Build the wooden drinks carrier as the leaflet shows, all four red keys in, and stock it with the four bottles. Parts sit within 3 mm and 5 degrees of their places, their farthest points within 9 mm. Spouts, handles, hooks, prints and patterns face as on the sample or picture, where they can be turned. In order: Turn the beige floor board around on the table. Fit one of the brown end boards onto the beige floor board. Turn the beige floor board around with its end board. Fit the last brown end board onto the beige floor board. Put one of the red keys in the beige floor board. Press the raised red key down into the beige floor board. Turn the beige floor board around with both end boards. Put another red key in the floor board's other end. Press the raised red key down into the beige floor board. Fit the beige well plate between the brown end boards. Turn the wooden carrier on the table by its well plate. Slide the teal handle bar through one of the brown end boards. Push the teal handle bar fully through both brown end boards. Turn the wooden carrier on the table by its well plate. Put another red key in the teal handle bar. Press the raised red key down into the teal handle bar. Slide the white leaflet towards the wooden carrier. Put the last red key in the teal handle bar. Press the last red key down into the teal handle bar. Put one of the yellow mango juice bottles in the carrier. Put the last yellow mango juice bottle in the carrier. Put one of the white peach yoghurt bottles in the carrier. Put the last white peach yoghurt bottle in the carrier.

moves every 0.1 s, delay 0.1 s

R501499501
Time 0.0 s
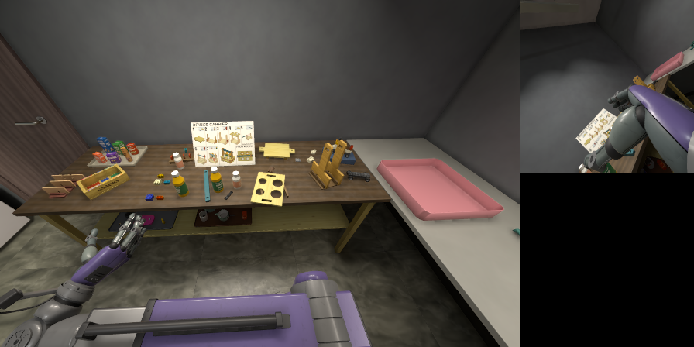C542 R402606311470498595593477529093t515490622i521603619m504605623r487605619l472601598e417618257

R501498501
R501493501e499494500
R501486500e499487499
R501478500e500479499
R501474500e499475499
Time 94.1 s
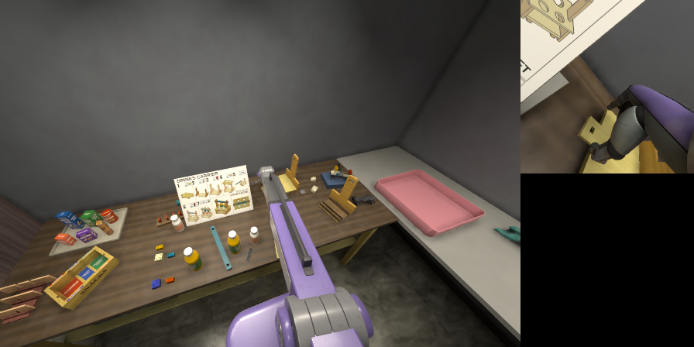C542 R506705448519598508463500593042t515506622i515589622m506536586r491531578l482532570e514650395

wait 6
R501499500
R501500500
hold
hold
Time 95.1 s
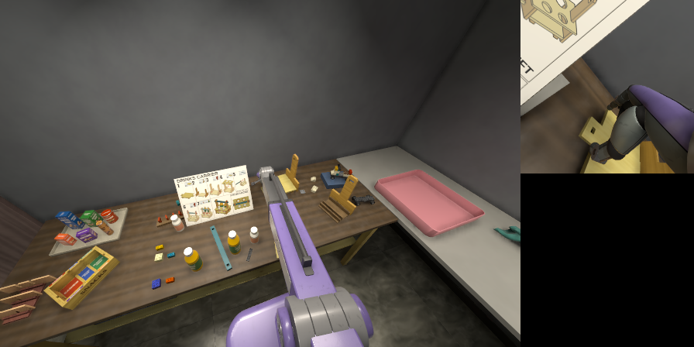C542 R505705448519598508463500593042t515506622i515589622m506536586r491531578l482532570e514650396

hold
R503507500
R504516500
R505523501
R505524501
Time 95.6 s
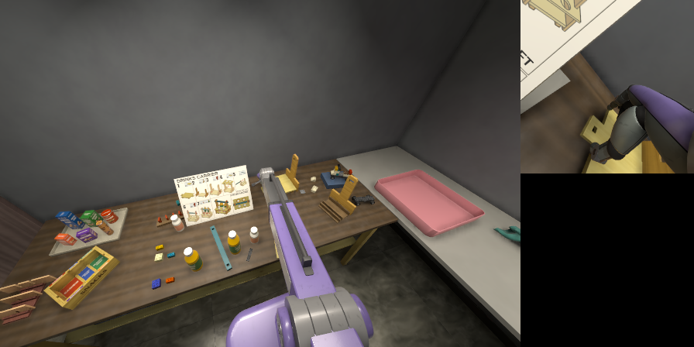C542 R506708449519598508463500593042t515506622i515589622m506536586r491531578l482532570e514652396

R505520501
R504515500
R503508500
hold
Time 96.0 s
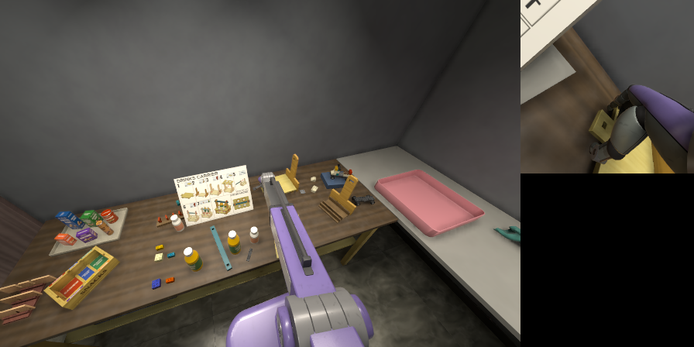C542 R508716449519598508463500593042t515506622i515589622m506536586r491531578l482532570e515659397

hold
Rt500503499i500498500
Rt500506500i500495501
Ri500495501
Rt500503500i499493500
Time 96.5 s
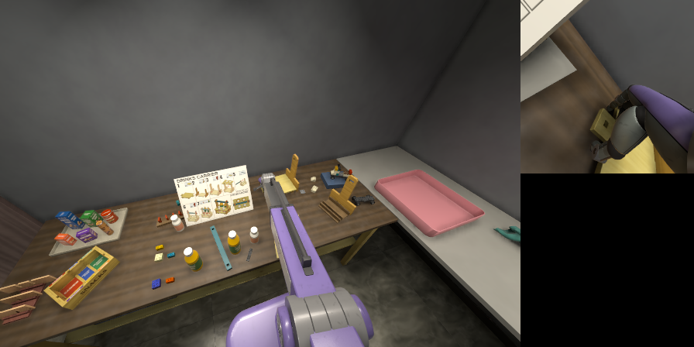C542 R508717449519598508463500593036t515510622i515586623m506536586r491531578l482532570e516660397

Ri499494500
Ri500495500
Rt500501500i500494500
Rt500503500i500494500
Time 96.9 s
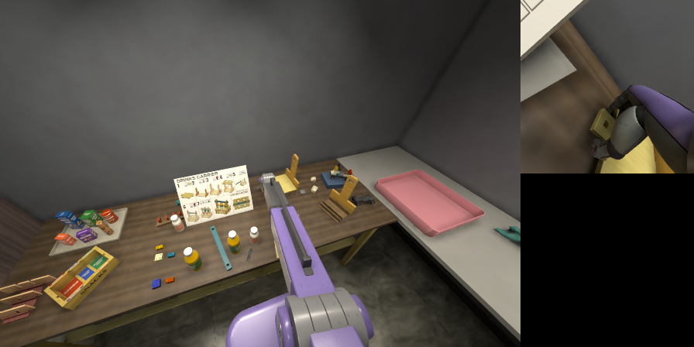C542 R508717449519598508463500593031t515512622i515579623m506536586r491531578l482532570e516660397

Rt500504500i500495500
Rt500504500i500501500
Rt500504500i500502500
Rt501505500i501494500
Rt501517496i502479497m500499497r500499496l501500498
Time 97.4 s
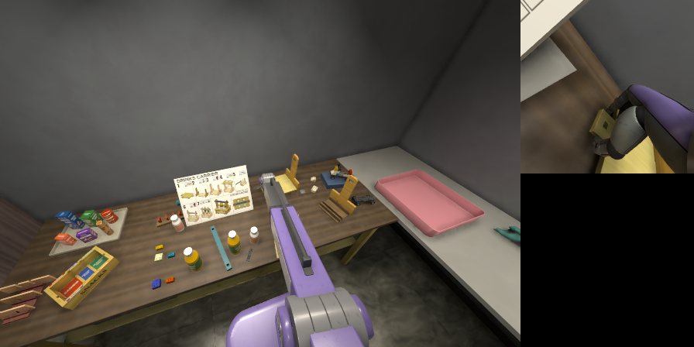C542 R508717449519598508463500593026t515515622i515577623m506536586r491531578l482532570e516660397

Rt503529491i504467492m500498496l501499496
Rt503533489i504465490m500498496r500499496
Rt504535488i505464489m500498496r500499496l501499496
Rm501498496r500499496l502500496
Rm501499496r500499496
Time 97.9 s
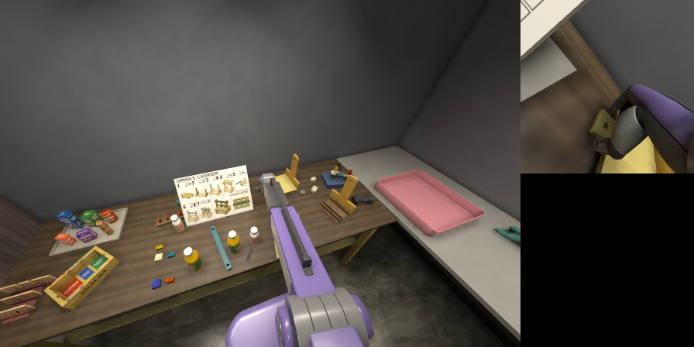C542 R508717449519598508463500593021t514518622i514573623m506534582r491530574l483531565e516660397

Rm500499496r500499496l501500496
Rm500499496r500499496l500499496
Rt504534488m500499496r500499496
R502499497500496500500m500499496r500499496l500500497
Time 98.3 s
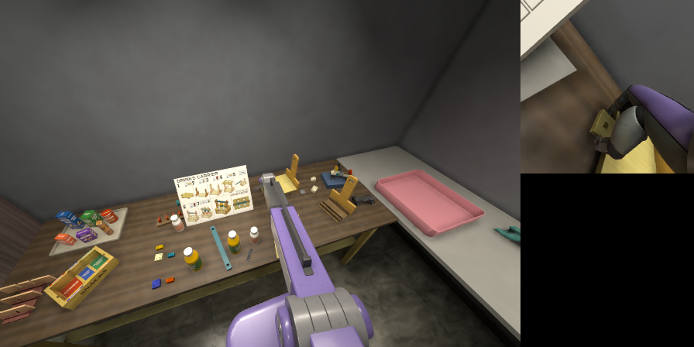C542 R508717449519598508463500593020t515518622i514573623m507532576r492529569l484531559e516660397

R504499494500491500500m500499496r500500496
R505499491500487500500
R506499490500485500500t502534488i506463489m500500497r500500497
R507499490501483500500
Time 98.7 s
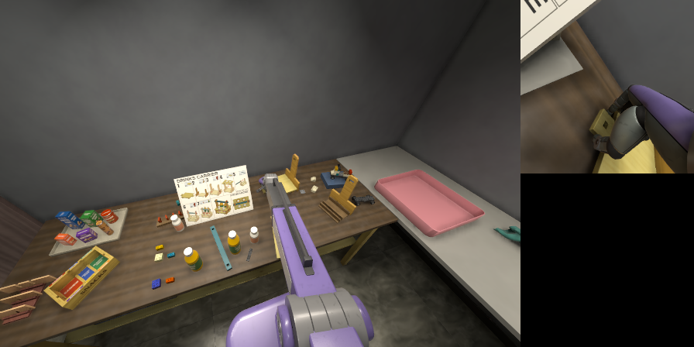C542 R509717447518598510452500588019t517518622i514573623m507531572r492529566l483531557e519660396

R509499490501483501500
R509499491500483501500
R510499491500483500500t497534488m500501499r500501498
R510499492500482500500
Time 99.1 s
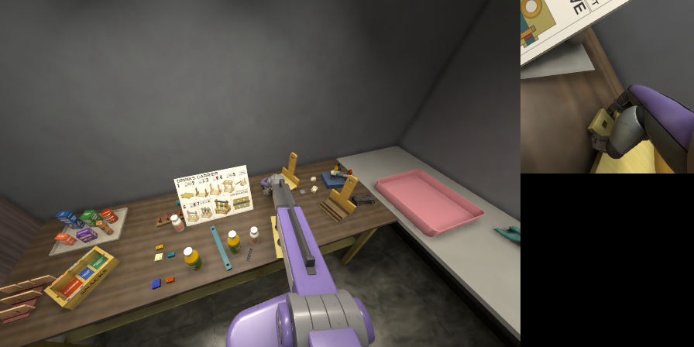C542 R512717444515598514434500575019t519518622i516573623m507532570r492528565l483531556e526660394

R511499492500482500500
R512499494500482501500
R513499494500482501500
R514499494500483500500
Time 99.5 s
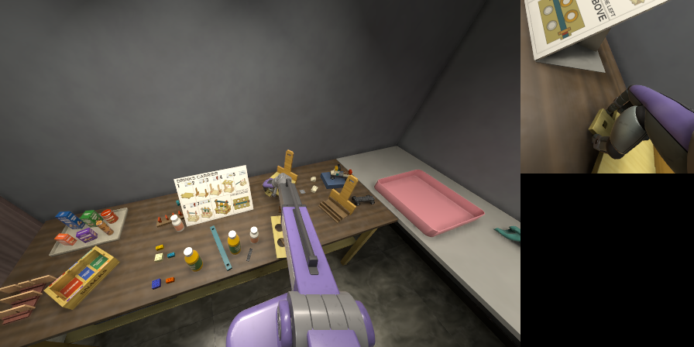C542 R516717441512598517418500558020t517518622i517573623m507533570r492529565l483531556e534660395

R514499494500483500500
R514499495500482500500
R515499495500482500500
R515499496500482500500
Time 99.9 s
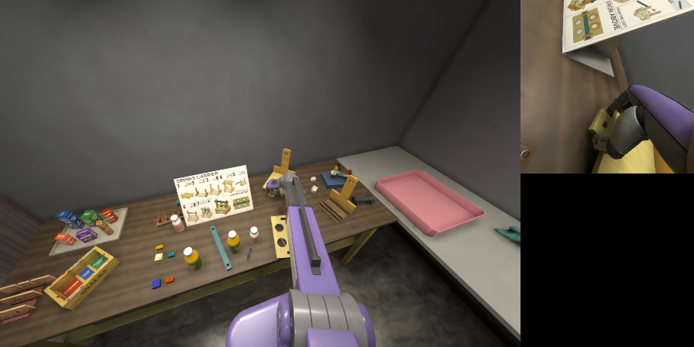C542 R521717439507598520407500537020t517518622i517573623m507533570r492529565l483531556e542660397

R515500497500483500500
R516499499499483500500t498533488i504463488r500500498
R516499500499483500500
R516499503500483500500
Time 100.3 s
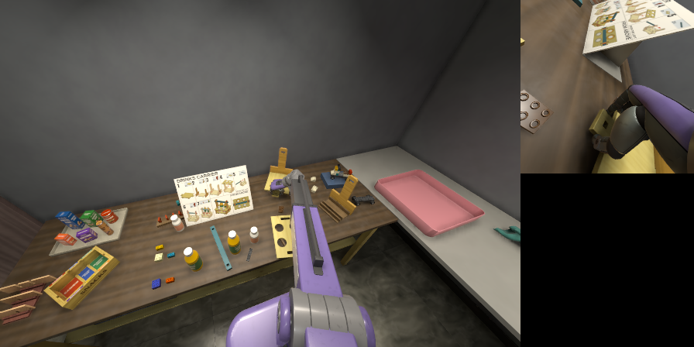C542 R527717438503598521401500515020t516518622i515573623m507533570r492529565l483531556e550660402

R514499504500483500500
R514499506500483500500
R515499507500482500500
R515499508500483500500
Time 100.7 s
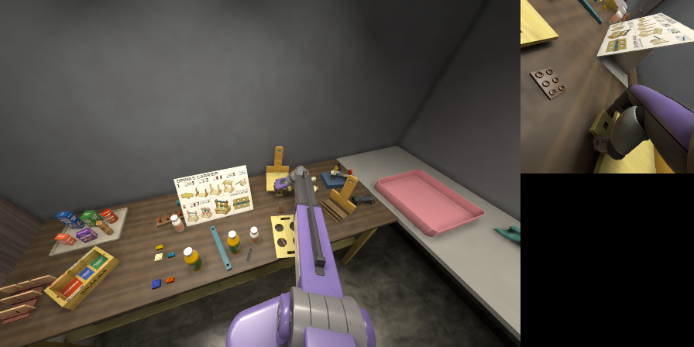C542 R533717440498598521400500493020t515517622i514573623m507533570r492529564l483531556e557661410

R514499508500483500500
R512499507499486500500
R509499506500488500500
R505499503
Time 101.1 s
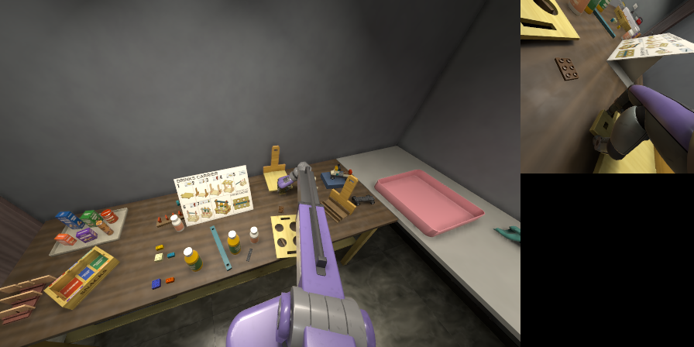C542 R538717443494598520404499472020t515517622i514573623m507533570r492529564l483531556e562661419

R502499501500497500500
hold
hold
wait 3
R499499499500498500500
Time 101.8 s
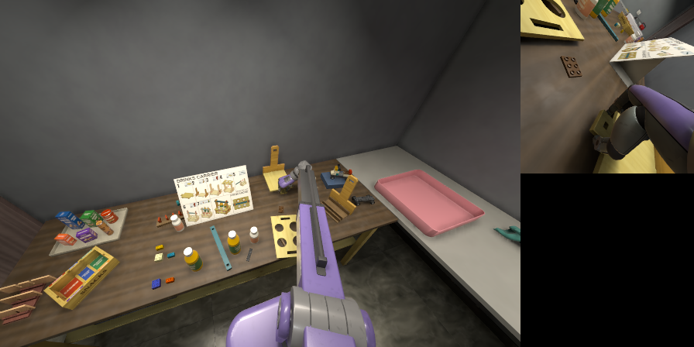C542 R539717444493598520405500469020t515517622i514573623m507533570r492529564l483531556e563661422

R500499499500496500500t498534488
R500499500500495500500
R500499500500496500500
hold
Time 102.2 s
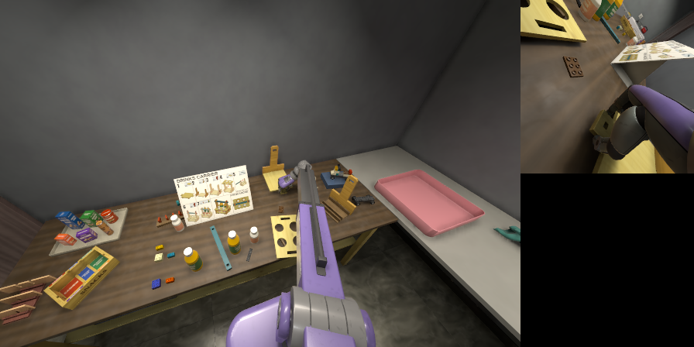C542 R539717444492598519406500465020t516517622i514572623m507533570r492529564l483531556e563661423

Rt498526493i505472493
Rt499509499i502490499r500500499
Rt499500500i500501500r500499500l499500500
Rt499500500r499500500l500500499
Rt499500500i500501500r500501500l501500500
R500499499500499500500t499500500i500501500r500501500l501500500
Rt499498499i500503500
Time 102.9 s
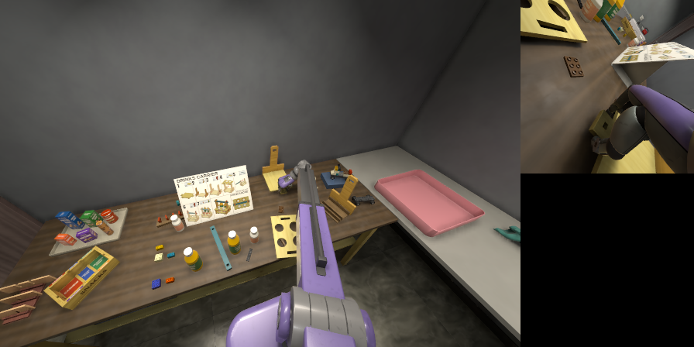C542 R538717444492598519407500464024t517514622i515575623m507533570r492529565l483531556e563661423

Rt499496499i500507500m500500504r500500503l500500502
Rt498494500i500508500m500501507r499501507l500500509
Rt499498500m499502512r499501506l500500507
Rt499499501i500504500m499502511l499501509
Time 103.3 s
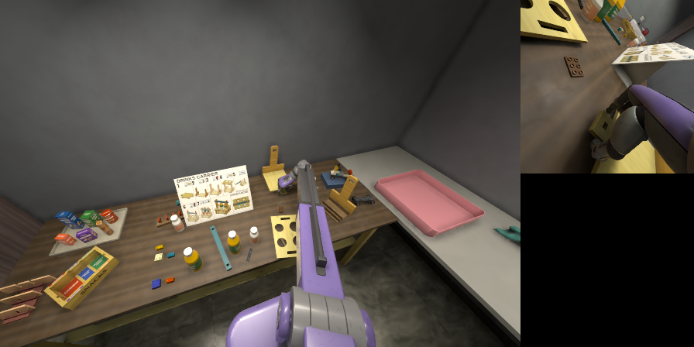C542 R538717444492598519407500463033t515510622i515582623m507533575r492529570l483531561e563661423

Rt500501500m499502506r500501503
R500498499t500499500i500502500m500501503r500501503
R501492498m500501503r500501503
R502484496m500501503r500501503l500501502
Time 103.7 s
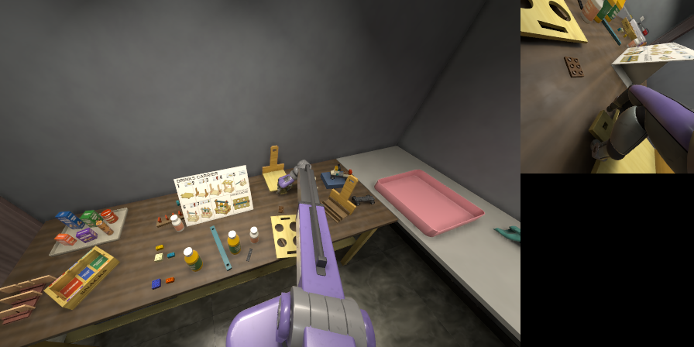C542 R538717444492598519407500463035t515510622i515585623m506535583r492531575l482531567e563661423

R502477495m500501503l500501502
R502475494m500501502r500500502l500501502
R502477495l501500503
R502482496
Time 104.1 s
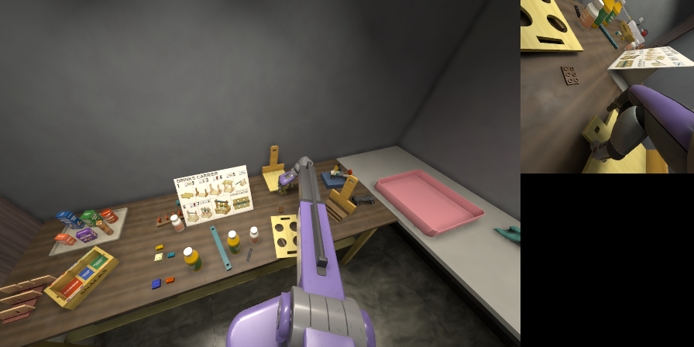C542 R539708442492598519407500463037t515509622i515586623m506536586r492532578l482532569e563655422

R501490497
hold
R500498499
hold
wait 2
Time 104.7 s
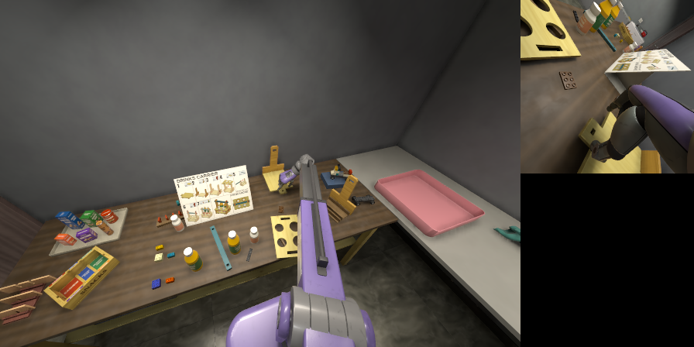C542 R539705441492598519407500463037t515509622i515586623m506536587r492531579l482532571e564651421

hold
R502499499499504498500t500497500i501504499
R505498498497508496500t500493500i501507499
R508497497494513494500t500494500i500506499
R510496497493516493500
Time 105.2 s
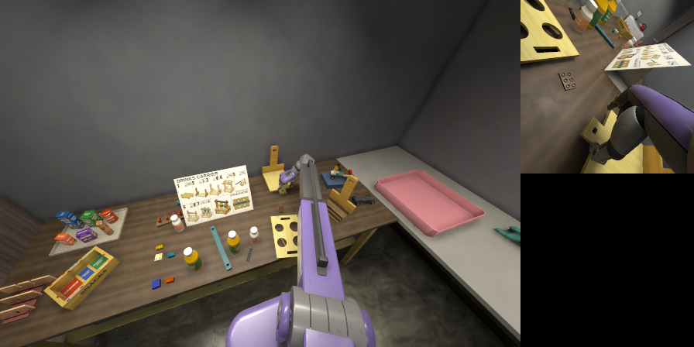C542 R541705441497599517405502470044t515504622i516590622m506536587r492531579l482532571e563650420

R511496497492517493500
R512496496492518493500
R512497496492519492500
R511497496493519492500
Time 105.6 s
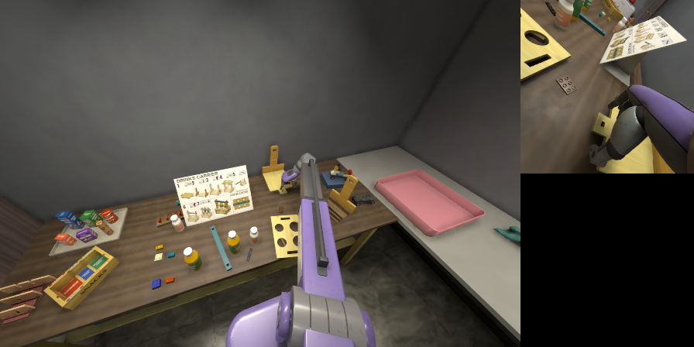C542 R546704439509599505401509493047t515502622i515592622m506536587r492531579l482532571e564647418

R510496495494519493500
R510496495494519493500
R510496495494519493500
R509495496494519493500
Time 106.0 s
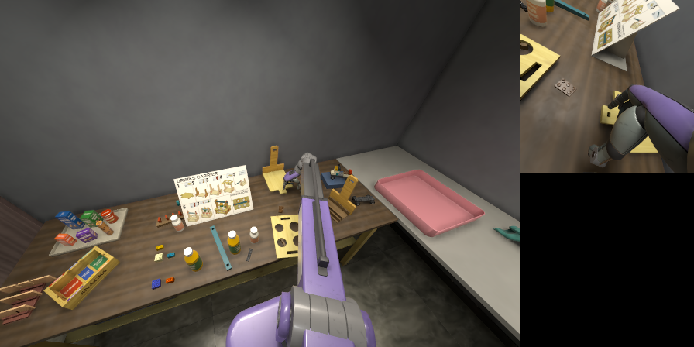C542 R550703437519598492403520517047t515502622i515592622m506536587r492531579l482532571e564645416

R509495496495519494500
R509495495495519494500
R509496495496519494500
R508496495496520494500
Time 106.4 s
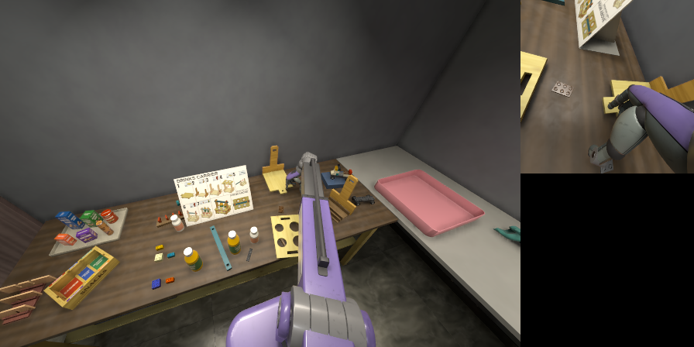C542 R554701435523595480413529540047t515502622i515592622m506536587r492531579l482532571e564642414

R508496495496520494500
R508496495496520494500
R508496495497520494500
R508496495497520495500
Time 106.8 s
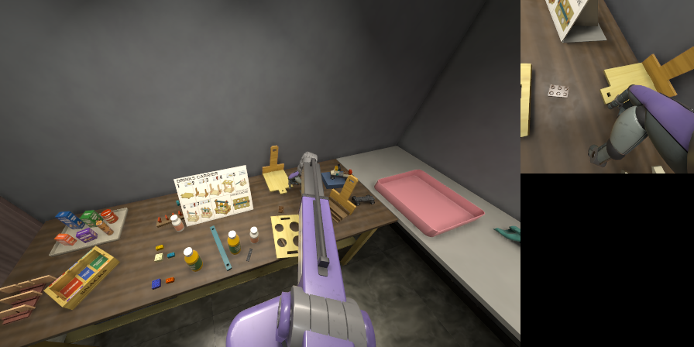C542 R557700433523592468430539560047t515502622i515592622m506536587r492531579l482532571e563640411

R507496495498520495500
R507496496498521495500
R507496496499521495500
R508496496499521495500
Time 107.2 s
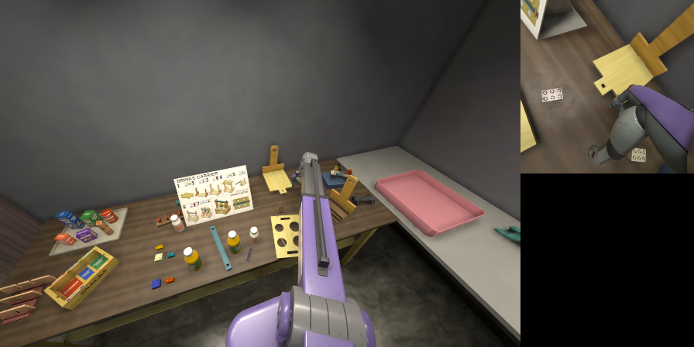C542 R560698432519589459451545575047t515502622i515592622m506536587r492531579l482532571e562639409

R507496495499521495500
R507496495499520495500
R507497496500520495500
R507497496500520496500
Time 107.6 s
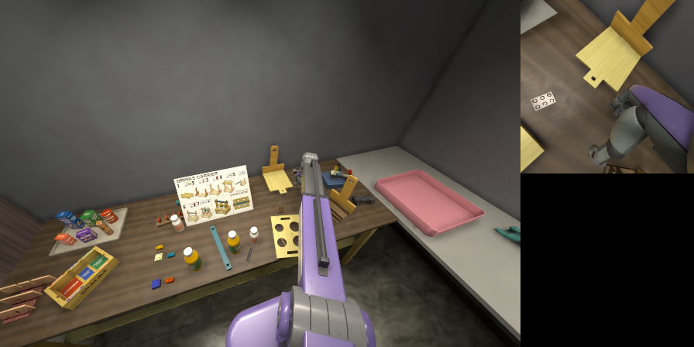C542 R562697430512588453478548585047t515502622i515592622m506536587r492531579l482532571e562637406

R507497496501521496500
R508497496501521496500
R508497496501521495500
R508498496502520495500
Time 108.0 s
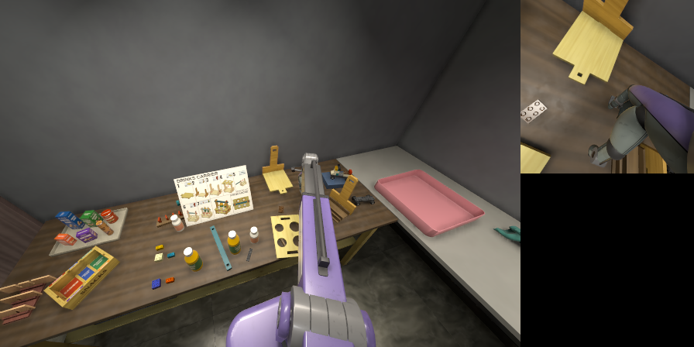C542 R565696428503588452505548588047t515502622i515592622m506536587r492531579l482532571e561636403

R507498496502520496500
R508498496503521496500
R509498496503521496500
R509498496503520496500
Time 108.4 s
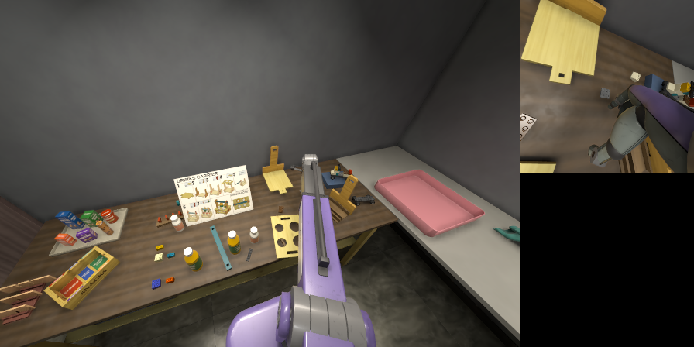C542 R568696427495589455532544584047t515502622i515592622m506536587r492531579l482532571e561636401

R509498496503520496500
R508498497503519496500
R506498498502512497500
hold
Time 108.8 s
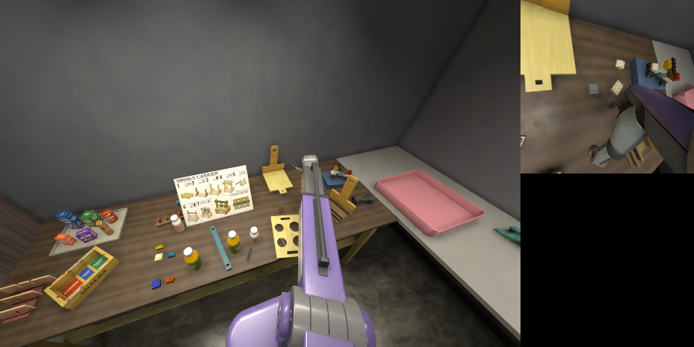C542 R571696426488591461555539574047t515502622i515592622m506536587r492531579l482532571e560636399

hold
R500500499500500500500
hold
hold
R503498498502508498500
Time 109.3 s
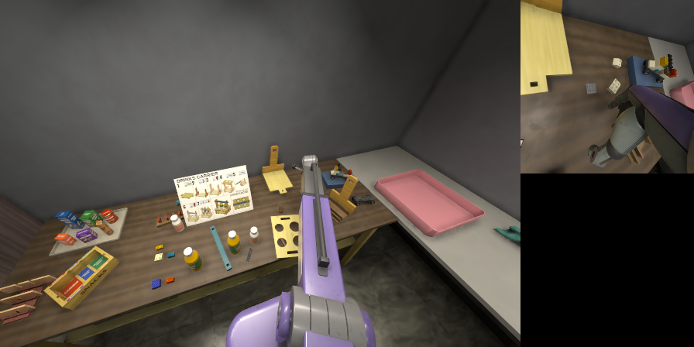C542 R571696426488592462557538573047t515502622i515592622m506536587r492531579l482532571e560636398

R507498497504516497500
R510498496505520496500
R512499496505520496500
R512498496506520495500
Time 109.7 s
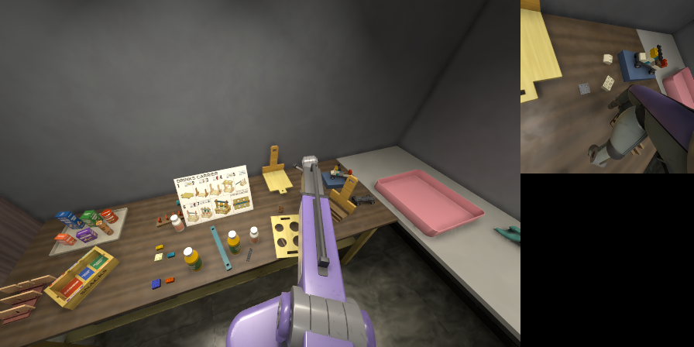C542 R574695426485593468570533563047t515502622i515592622m506536587r492531579l482532571e560636397

R512498496506520495500
R512498496506520495500
R512498496506520495500
R513498496507519495500
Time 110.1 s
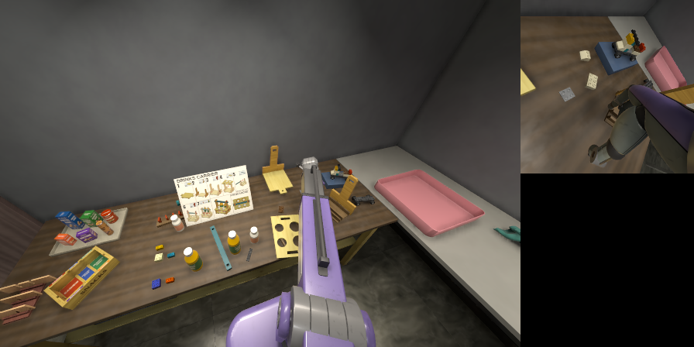C542 R578695425484597480586524544047t515502622i515592622m506536587r492531579l482532571e560637395

R513498496507519495500
R514498495507519495500
R514498495507519495500
R515498495508519494500
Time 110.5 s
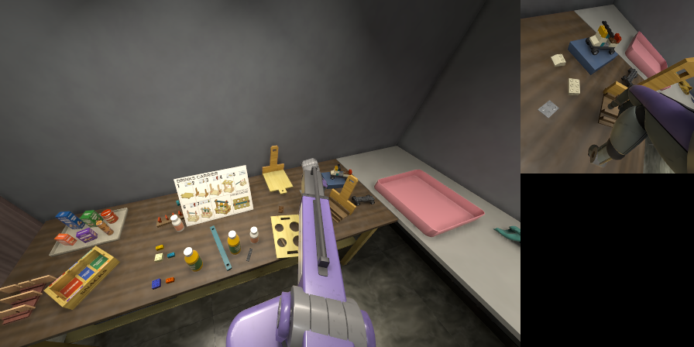C542 R583695424486599493596515522047t515502622i515592622m506536587r492531579l482532571e560638393

R515498495508519494500
R516498494509519494500
R516498494509518494500
R516497494509518494500
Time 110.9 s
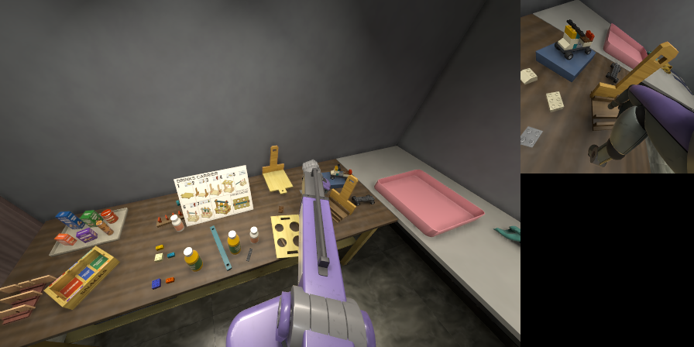C542 R590694423494600507600507497047t515502622i515592622m506536587r492531579l482532571e560639392

R516497494509518493500
R516497494509518493500
R517497494510517493500
R518496493510517493500
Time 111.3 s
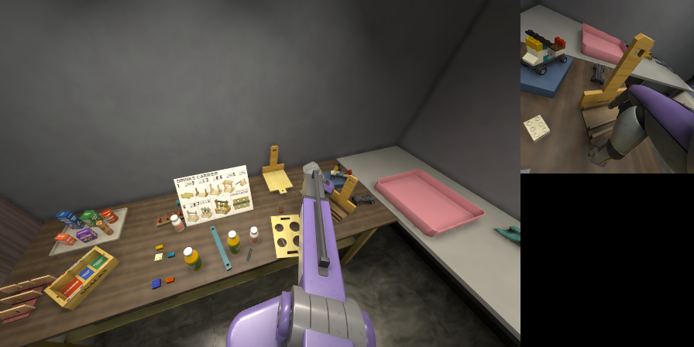C542 R596693421506598520596500473047t515502622i515592622m506536587r492531579l482532571e561641391

R518496493510517493500
R517496493510517492500
R517496493511517492500
R517495492511516492500
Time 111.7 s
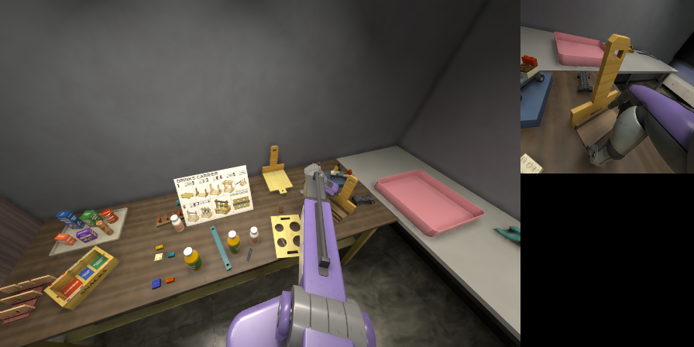C542 R604692419521593530587496451047t515502622i515592622m506536587r492531579l482532571e562643390

R517495492511516491500
R517495492511516491500
R517495492512516491500
R517495492512515491500
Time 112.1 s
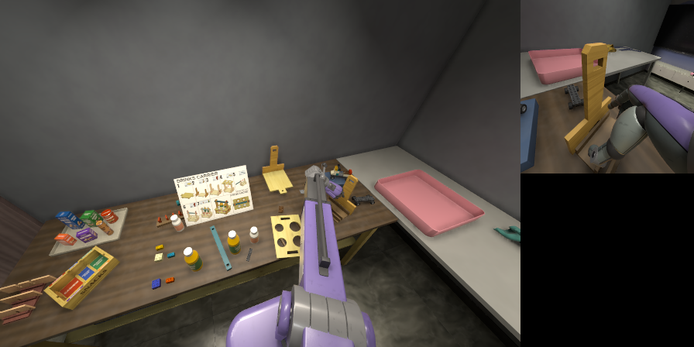C542 R611690416538584537574496433047t515502622i515592622m506536587r492531579l482532571e564646390

R517495492511514491500
R514495493509511493500
R509496495506508495500
R504498497503505497500
